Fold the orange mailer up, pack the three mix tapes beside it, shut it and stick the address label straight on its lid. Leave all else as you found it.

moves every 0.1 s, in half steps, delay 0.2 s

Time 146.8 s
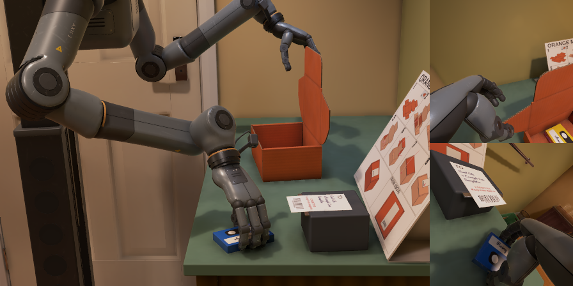C518 R509634515499600499544500410062t517506624i527585625m506585625r484585621e419557507 L553580663502588453400499494047t516485624i526421625m506421625r485421621e449578687

R501408506500496500500e493468477
R503404526500478500500e492460471
R508418549500456500500e496454468
R511448569500440500500e504454471
R513480577500432502500e513460473
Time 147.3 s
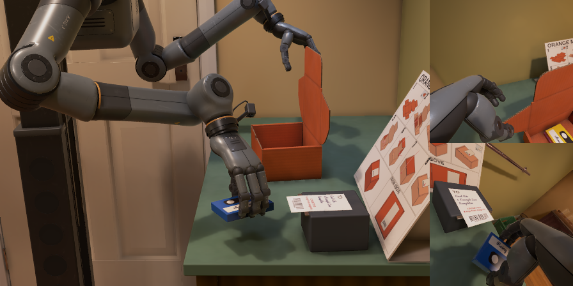C518 R509618515499600499547500412062t517506624i527585625m506585625r484585621e416550502 L553580663502588453400499494047t516485624i526421625m506421625r485421621e449578687

R514494581500428502500e520466476
R514496583502426500500e526464475
R512496583502426500500e534464475
R512494583502428500500e543468479
R514494583502428500500
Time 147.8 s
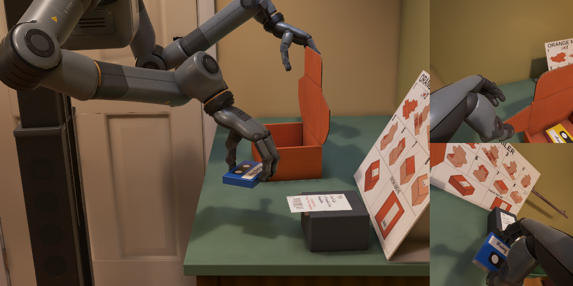C518 R513608537498600499592501461062t517506624i527585625m506585625r484585621e420539495 L553580663502588453400499494047t516485624i526421625m506421625r485421621e449578687

R514494583502426500500
R514496581502426502500
R516496582502426502500
R519494586502426500500
R521494588502428500500
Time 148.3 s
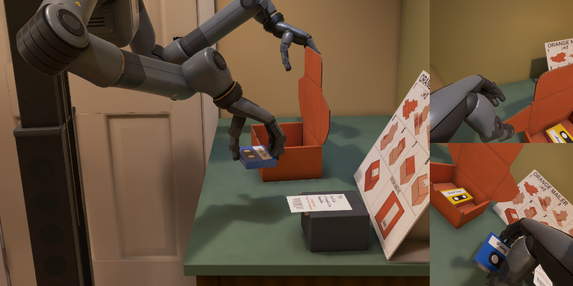C518 R516607558499600498598501522062t517506624i527585625m506585625r484585621e435532490 L553580663502588453400499494047t516485624i526421625m506421625r485421621e448578687

R529494596502428502500
R538494609502428502500
R546492619502428502500
R551492625502428500500
R554494628502428500500t502514500m500496499
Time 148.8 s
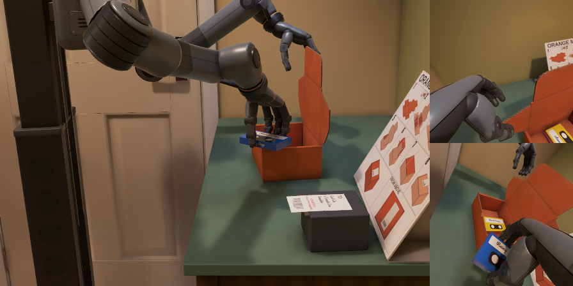C518 R523606586499600499555502583062t517506624i527585625m506585625r484585621e462534495 L553580663502588453400499494047t516485624i526421625m506421625r485421621e448578687

R550502623502432500500
R538540588502450500500
R523578546502474500500
R513582516502490500500
R508564500
